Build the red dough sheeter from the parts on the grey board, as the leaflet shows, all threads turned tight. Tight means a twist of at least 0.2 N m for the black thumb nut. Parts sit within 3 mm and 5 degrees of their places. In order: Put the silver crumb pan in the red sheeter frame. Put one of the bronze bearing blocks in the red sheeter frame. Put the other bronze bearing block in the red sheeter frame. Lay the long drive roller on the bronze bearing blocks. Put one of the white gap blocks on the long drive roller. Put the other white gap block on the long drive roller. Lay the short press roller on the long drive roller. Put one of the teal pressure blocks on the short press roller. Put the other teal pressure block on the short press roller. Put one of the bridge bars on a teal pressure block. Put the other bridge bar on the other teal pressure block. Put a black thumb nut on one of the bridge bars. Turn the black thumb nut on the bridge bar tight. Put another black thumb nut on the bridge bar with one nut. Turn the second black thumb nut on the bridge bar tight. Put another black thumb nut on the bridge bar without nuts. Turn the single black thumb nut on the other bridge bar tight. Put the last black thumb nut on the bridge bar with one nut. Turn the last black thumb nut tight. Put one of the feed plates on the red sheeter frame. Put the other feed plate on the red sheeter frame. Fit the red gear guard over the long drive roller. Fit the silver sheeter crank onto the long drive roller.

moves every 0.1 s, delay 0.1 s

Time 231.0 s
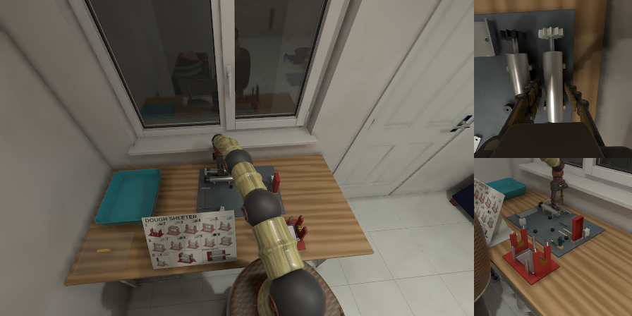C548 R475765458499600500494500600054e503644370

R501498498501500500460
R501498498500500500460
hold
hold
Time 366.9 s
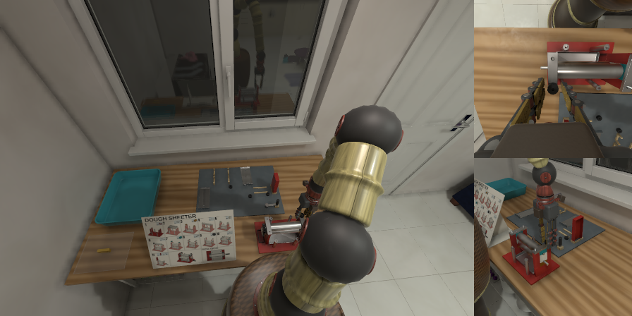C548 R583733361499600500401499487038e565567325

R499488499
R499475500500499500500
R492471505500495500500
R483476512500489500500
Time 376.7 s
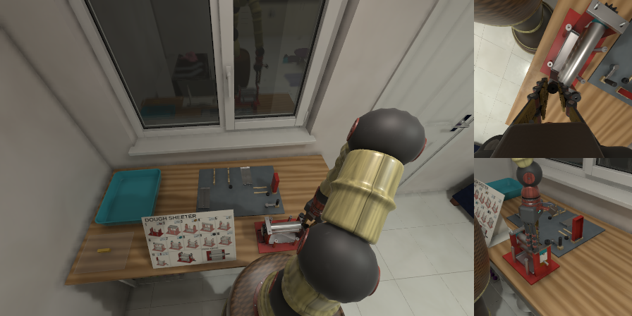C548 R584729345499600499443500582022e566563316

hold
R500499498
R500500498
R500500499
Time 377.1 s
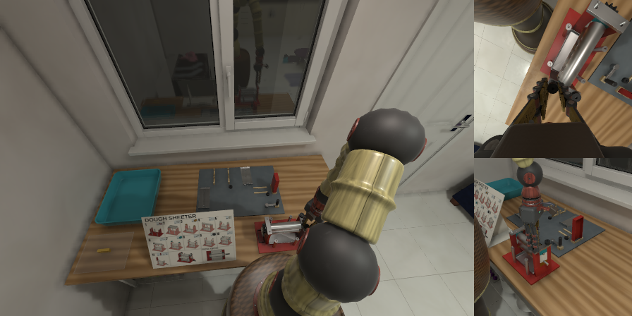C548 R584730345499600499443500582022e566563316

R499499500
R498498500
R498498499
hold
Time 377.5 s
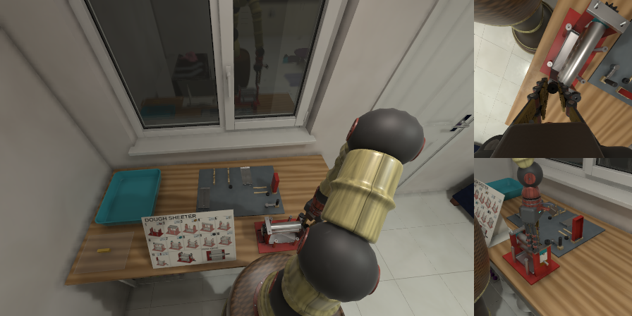C548 R584730346499600499443501582022e565563316

R499499497
R500499497
hold
R501498499
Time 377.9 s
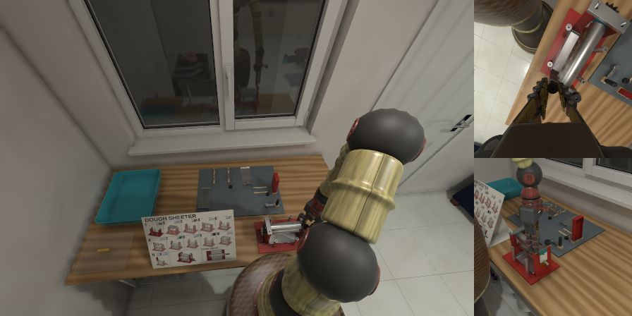C548 R584730345499600499443500582022e566563316

hold
hold
R499499499
hold
hold
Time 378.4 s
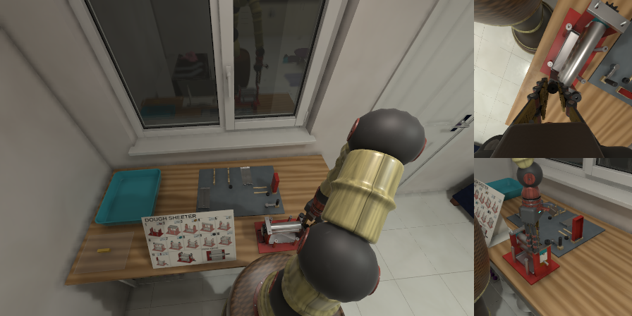C548 R584730345499600499443500582022e566563316

hold
R499500499
R499502499
R500503498
R500503499501501500500
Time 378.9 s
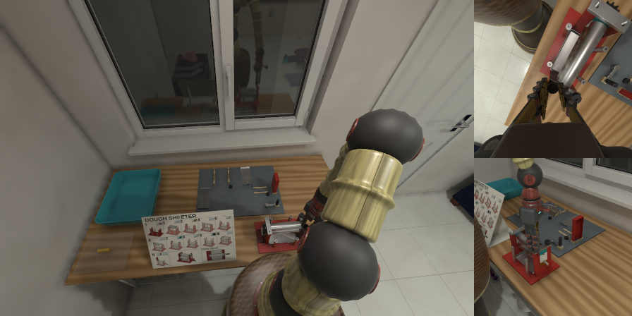C548 R584731345499600498443501582022e566564317

R500498499500500500500
hold
hold
hold
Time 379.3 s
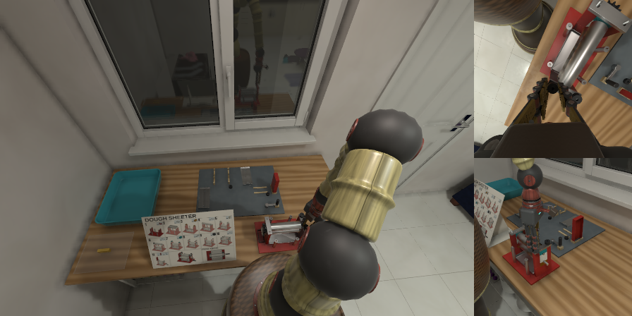C548 R584731345499600499443501582022e566564317

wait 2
R499498499501505500500
R500499499501525500500
R500499499500545500500
R500499499500555499500
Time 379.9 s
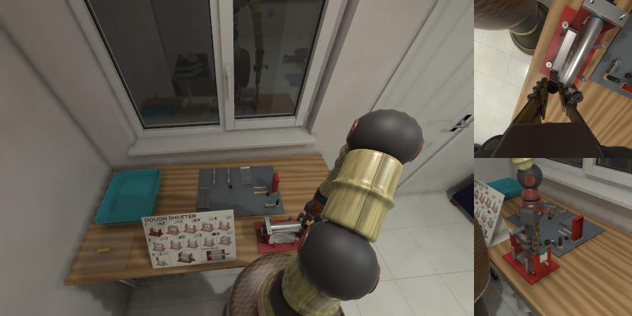C548 R584731345499600499456500590022e566564317

R500499499500557499500
R500499499500557500500
R500499499500557500500
R500499499500557500500
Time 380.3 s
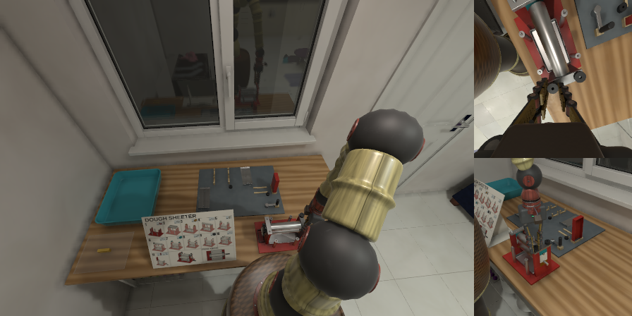C548 R584731345499600500537501593022e567564317

R500499498499557500500
R500499498499558500500
R499499498499558500500
R499499498499557500500
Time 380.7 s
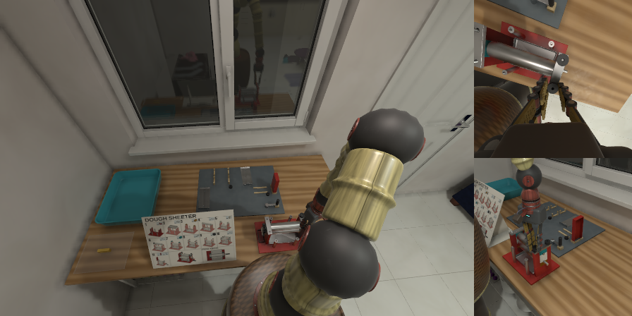C548 R584731345499600500594501533022e567564317

R499499498499557500500
R499499498500557500500
R499499498500557500500
R499499498499557500500
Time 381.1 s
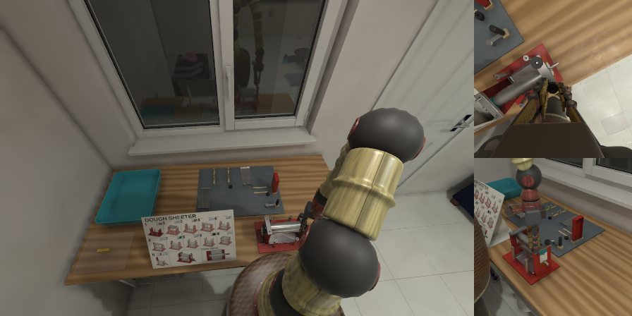C548 R584731345499600500581501442022e567564317

R499499498499558500500
R499499499499558500500
R499499499499557500500
R499499499499557500500
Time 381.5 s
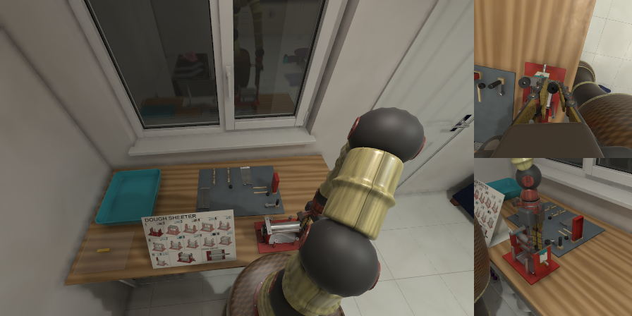C548 R584732345499600500520500402022e567564318

R499499499499557500500
R499499499499557500500
R499499499499557500500
R499499499500557500500
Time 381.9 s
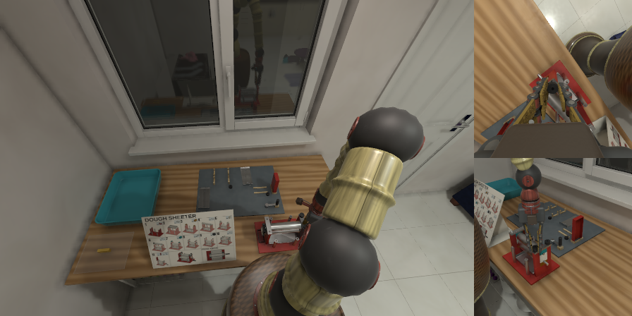C548 R584732345500600500440500420022e567564318

R499499499500558500500
R499499499500558500500
R499499499500553501500
R499499499500533501500
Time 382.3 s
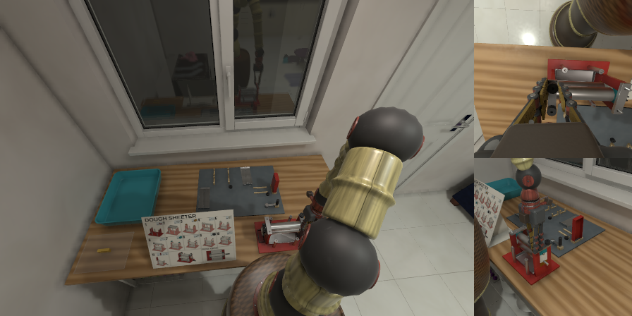C548 R584732345500600500400500494022e567564318

R499499499500512500500
hold
hold
R499499499500500501510
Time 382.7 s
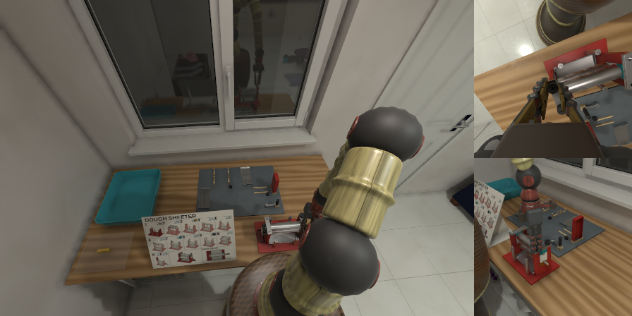C548 R584732345500600500403500523022e566563318

R499499499500500501509
hold
hold
hold
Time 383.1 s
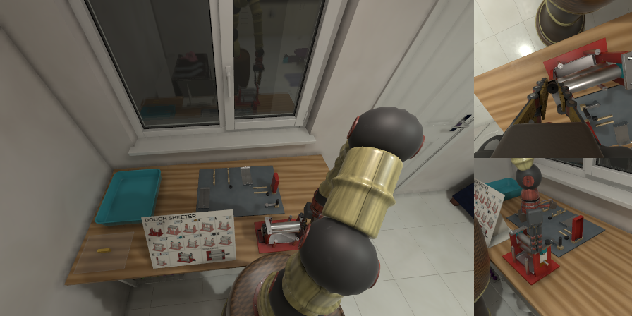C548 R584732345500600500403500523023e567564318

R500498499500500500500
R500498499500496500500
R500498499500476500500
R501499498500454500500
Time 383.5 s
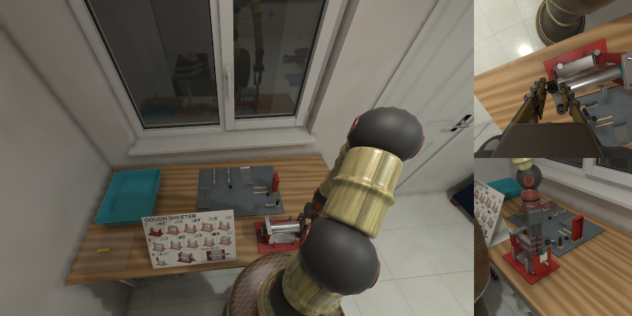C548 R584732345499600499402499521031e567564318

R501499498501443500500
R500498499501441501500
R499498499500441501500
R499498499500442500500
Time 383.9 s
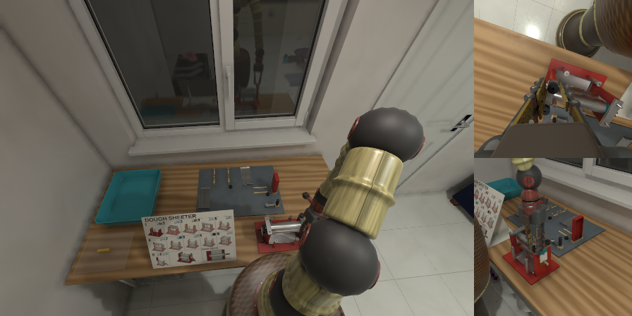C548 R584732345499600500415499447031e567564318

R500499499501442500500
R500499498501441500500
R500499498501441500500
R500498499501442500500
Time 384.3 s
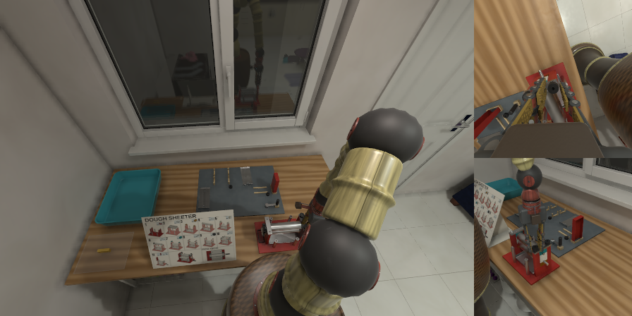C548 R584732345499600499486499401031e567564317

R500498499500442500500
R499498499500441500500
R499499499500441500500
R500499498500442500500
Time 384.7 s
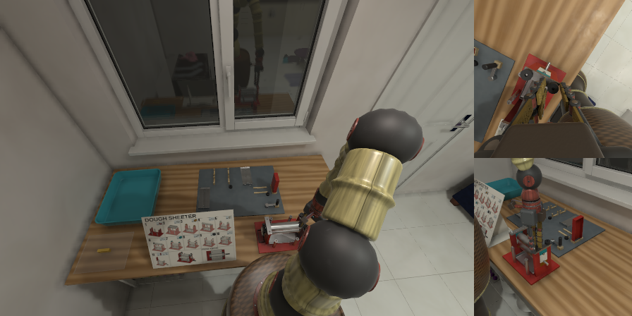C548 R584732345499600499574500433031e566564317

R500498498501442501500
R500498499501442501500
R499498499501441500500
R499499498500441500500
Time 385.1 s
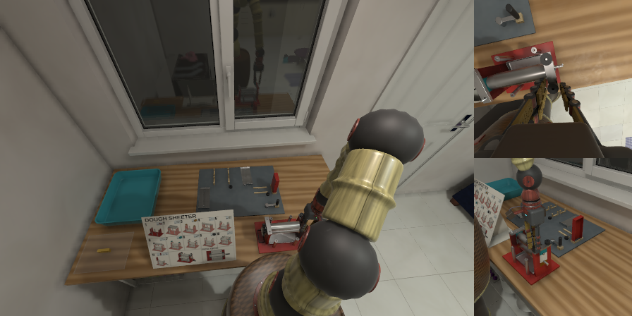C548 R584732345499600500600501502031e567564317

R499499498500442500500
R500499499501442500500
R500498499501441500500
R500498499501441500500
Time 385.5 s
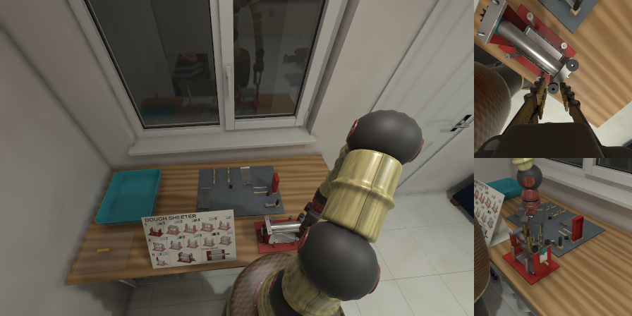C548 R584732345499600499553501585031e566564316

R499498499501442500500
R499498499501446500500
R500498499500465500500
R500499498
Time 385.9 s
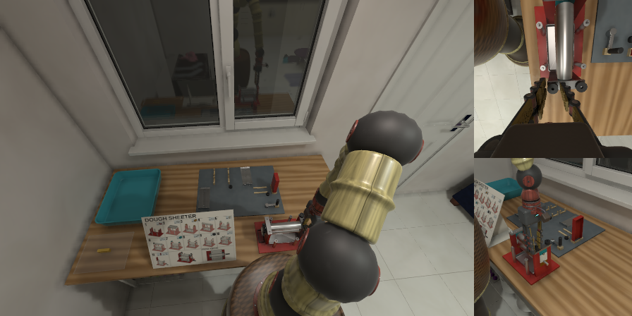C548 R584732345499600500482500598031e566564316

hold
hold
R499498499500500500469
hold
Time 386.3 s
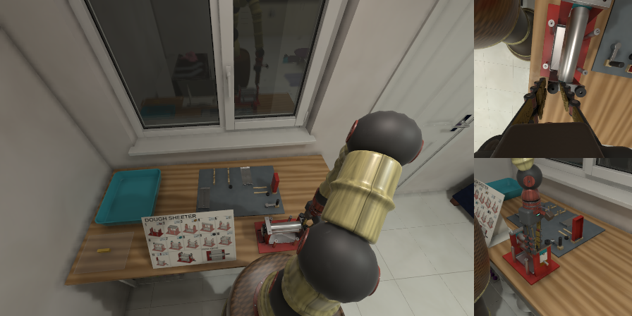C548 R584732345499600499471501596031e566564316

hold
hold
hold
hold
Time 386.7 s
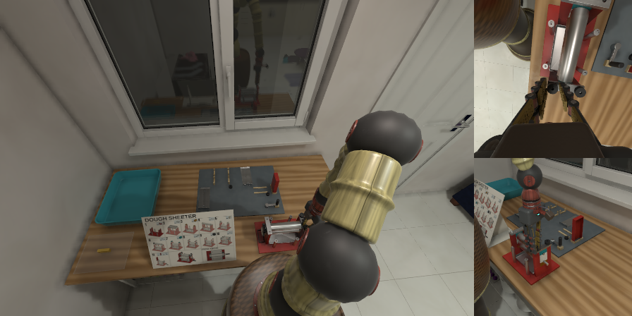C548 R584732345499600499471501596024e566564316

hold
hold
hold
hold
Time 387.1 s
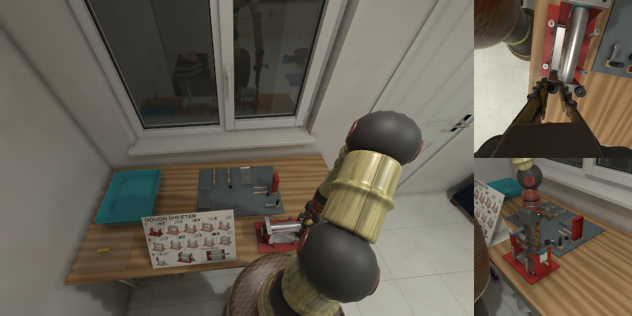C548 R584732345499600499471501596023e566564316

R500499499501504500500
R500499498501524500500
R500498498500546500500
R500499498500556500500
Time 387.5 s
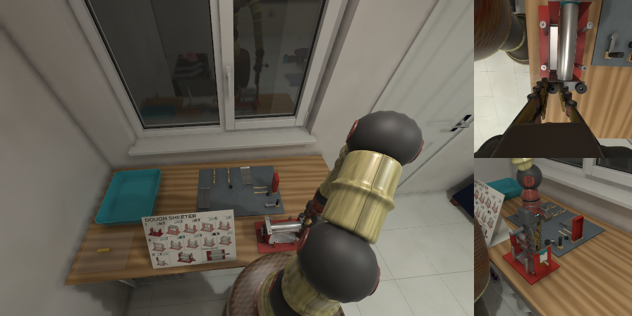C548 R584732345499600499495501600022e566564316

R500499498500558499500
R500499498499559499500
R500499498499559500500
R500499498499559500500
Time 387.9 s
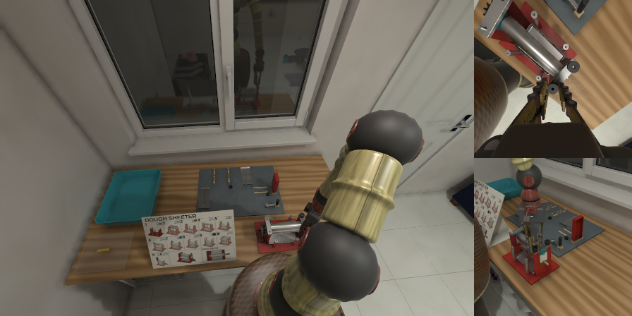C548 R584732345499600500573501568022e566564316

R499498498499558500500
R499498498499558500500
R499499498499559500500
R499499498499559500500
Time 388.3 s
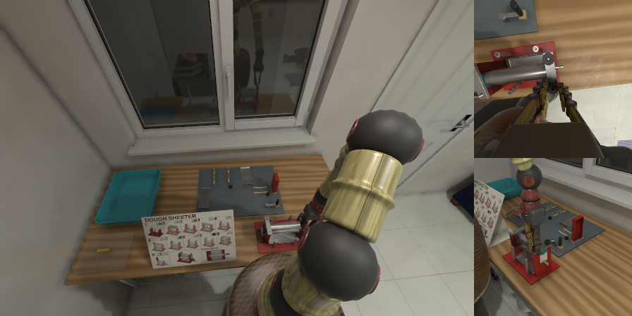C548 R584732345499600500599501488022e566564316

R499499498500558500500
R499499498500558500500
R499499498499559500500
R499499499499559500500e502500505
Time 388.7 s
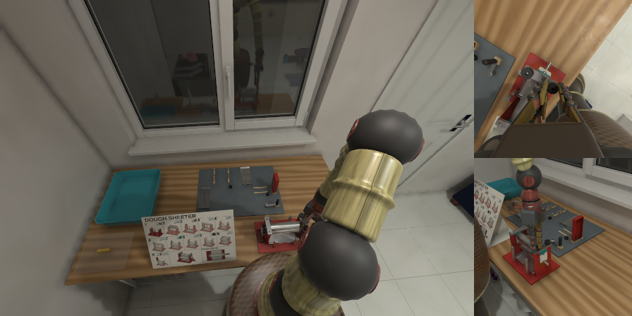C548 R584732345499600500555500416022e566564317

R499499499499559500500
R499499499500558500500
R499499499500558500500
R499499499499559500500
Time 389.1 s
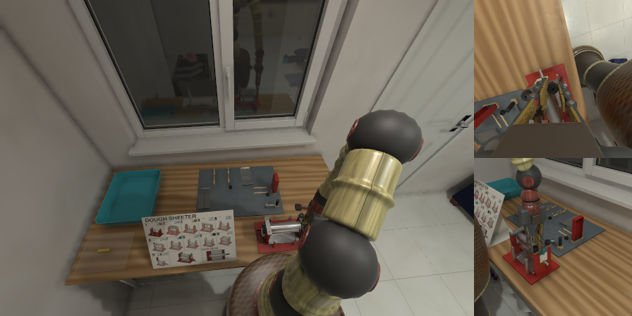C548 R584733345499600500471500404022e567565318

R499499499499559500500
R499499499499559500500
R499499499500559500500
R500499500500558500500
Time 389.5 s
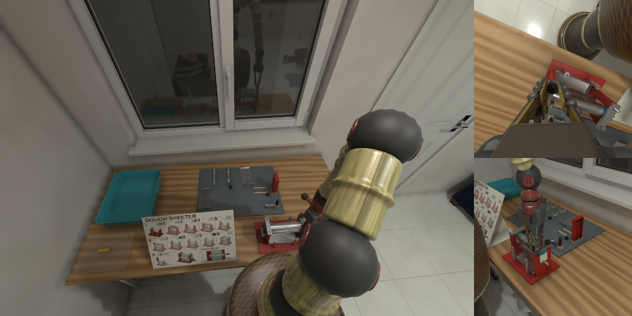C548 R584733345500600500404500471022e567565318

R500499500499554500500
R500499499500534500500
R500498499500513500500
hold
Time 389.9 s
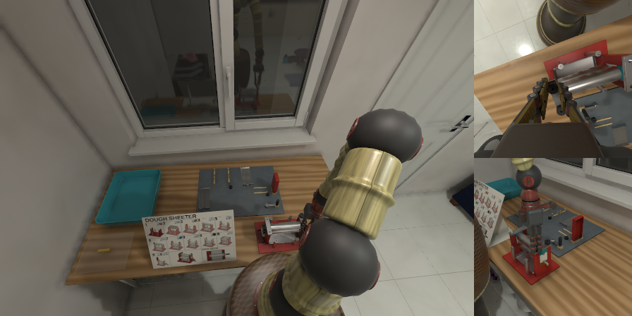C548 R584733345499600499403500522022e567565318

hold
R500498499500500500510
R500498499500500500509
hold
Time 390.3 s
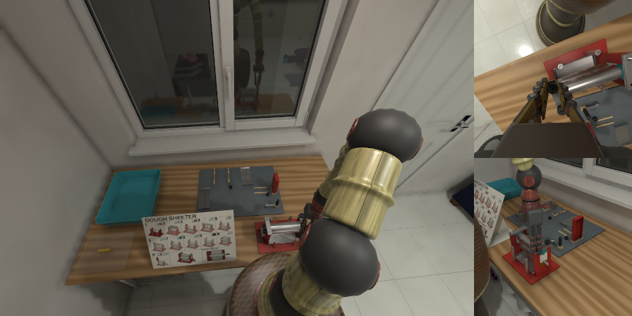C548 R584733345499600499403500523022e567565318

hold
hold
hold
R499499499500496500500
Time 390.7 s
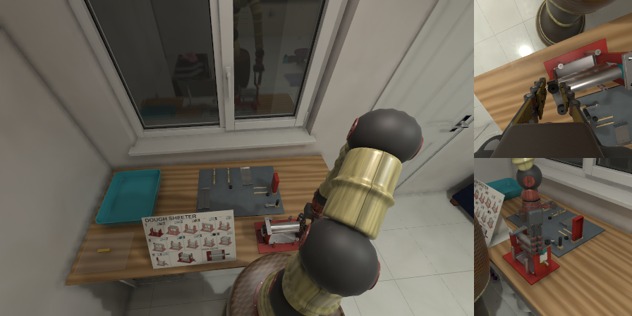C548 R584732345499600499403500523032e567564318

R499499499501475500500
R500499499501454501500
R500498498500444501500
R500498498500442500500
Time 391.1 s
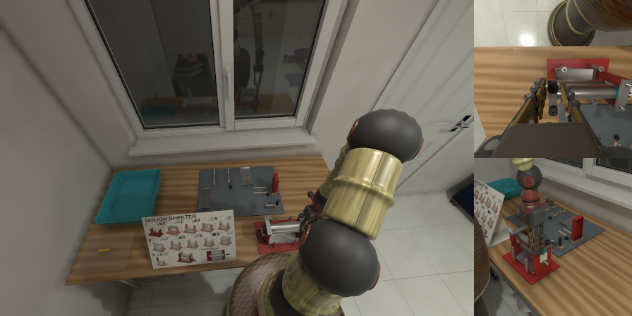C548 R584733345499600499402499478032e567565318

R499499499501441500500
R499499499501441500500
R500499498501441500500
R500498498500441500500
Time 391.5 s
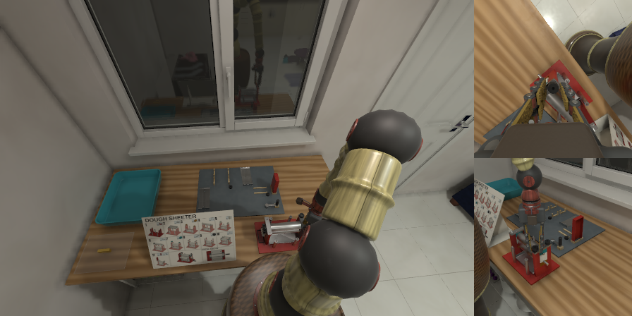C548 R584733345499600500455499411032e567565318

R500498498500442501500
R500498499500442501500
R500499499501441500500
R499499499501441500500
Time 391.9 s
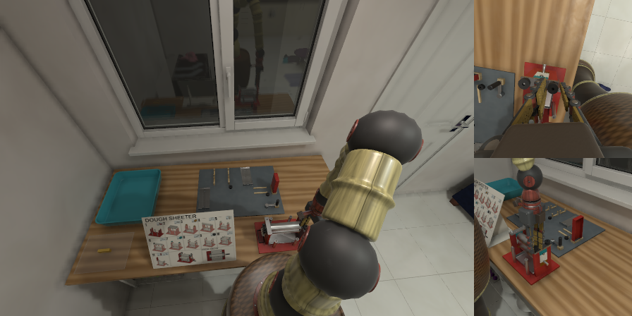C548 R584733345499600499539500408031e567565317

R499498499501442500500
R500498499501442500500
R500498499501441500500
R500499499500441500500
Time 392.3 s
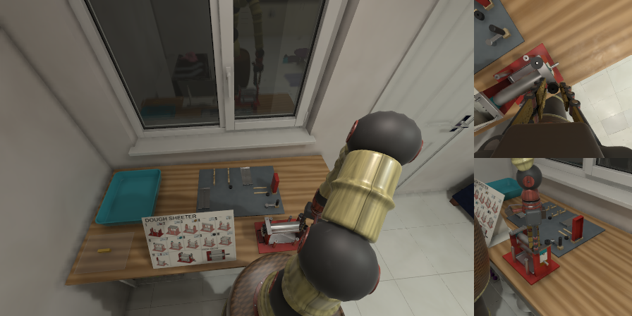C548 R584733345499600500596501471031e567565317

R499499498500442500500
R499499498500442500500
R499498498501441500500
R500498499501441501500
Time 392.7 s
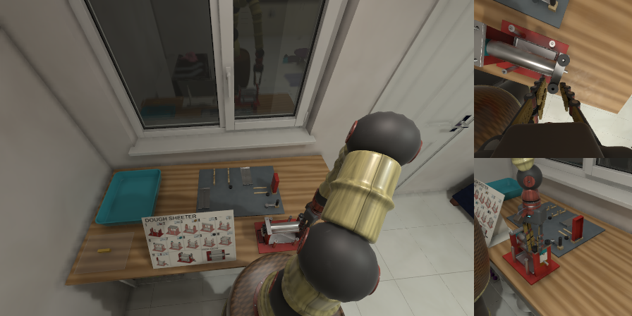C548 R584733345499600499584501555032e566565317

R500498498501442500500
R500499499501442500500
R499499499500441500500
R499498499500445500500
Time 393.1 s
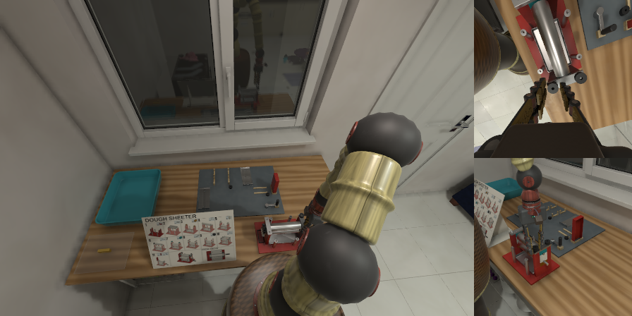C548 R584733345499600499512501599032e566565316

R499498499501466500500
R500498498501488500500
hold
hold
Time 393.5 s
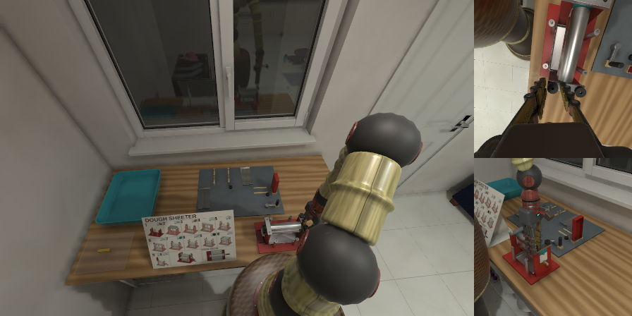C548 R584732345499600500471500596032e566565316

R499499499500500500469
hold
hold
hold
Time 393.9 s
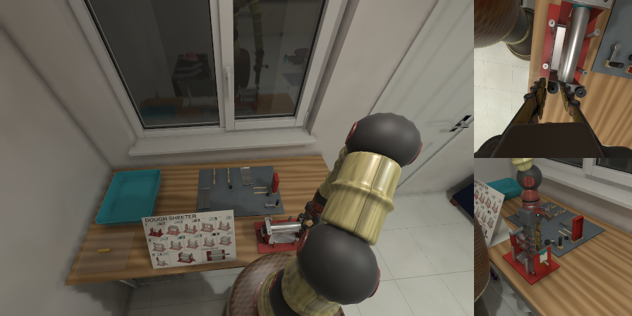C548 R584733345499600499470500596031e566565316

hold
hold
hold
hold
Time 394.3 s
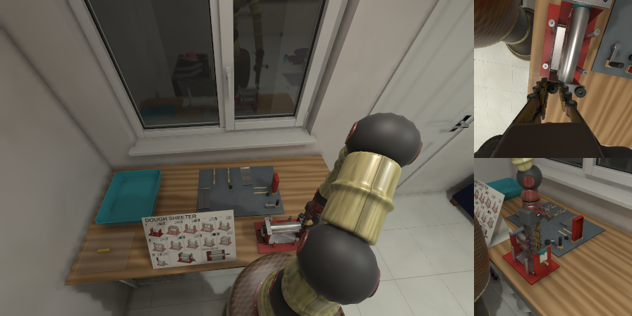C548 R584733345499600499471500596023e566565316

R500498498500504500500
R500498498500525500500
R500498498499547500500
R500498498499557500500
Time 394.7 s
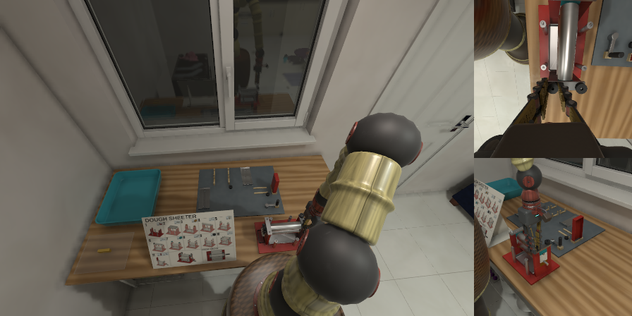C548 R584733345499600500495500600022e566565316

R500498498499559500500
R500498498499559500500
R499498498499559500500
R499498498498558500500
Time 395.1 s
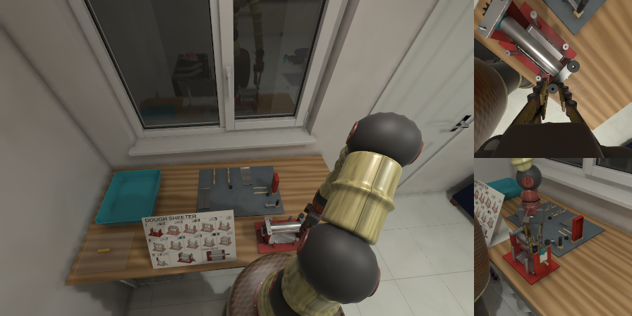C548 R584733345499600500573501568022e566565316

R499498498498558500500
R499498498499559500500
R499498498500559500500
R499498499500559500500
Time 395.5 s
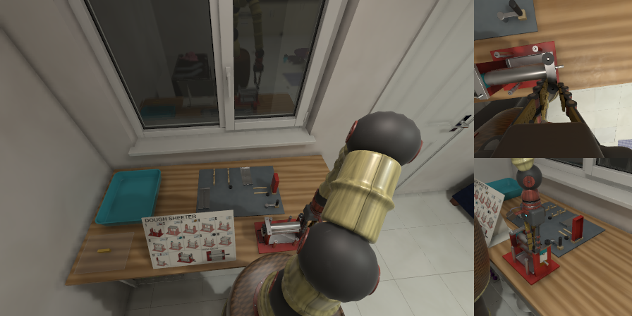C548 R584733345499600499599501487022e566565316

R499498499499559500500
R499498499499559500500
R499498499499559500500
R499498499499559500500
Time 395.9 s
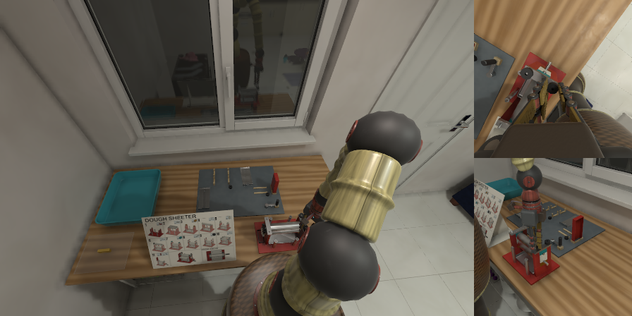C548 R584733345499600499554500416022e566565317

R499498499499559500500
R499498499499559500500
R499498499499559500500
R499498499499559500500
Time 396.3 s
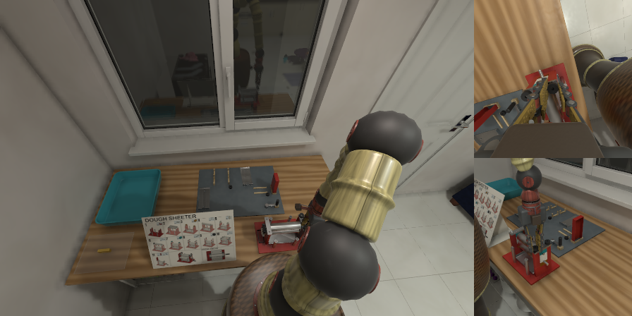C548 R584733345499600500469500405022e566565317

R500498499499559500500
R500498499499558500500
R500498499499558500500
R500498499499559500500
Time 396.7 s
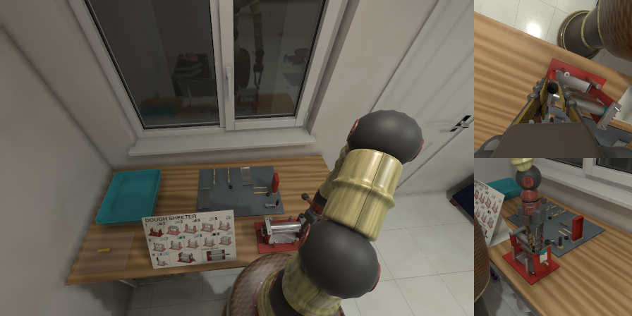C548 R584733345499600500404499472022e567565318

R500498499499555500500
R500498499499535500500
hold
hold
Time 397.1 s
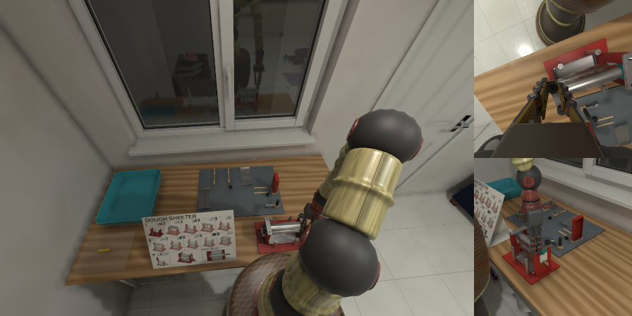C548 R584733345499600499403499525022e567565318

hold
R500498499500500500510
R500498499500500500509
hold
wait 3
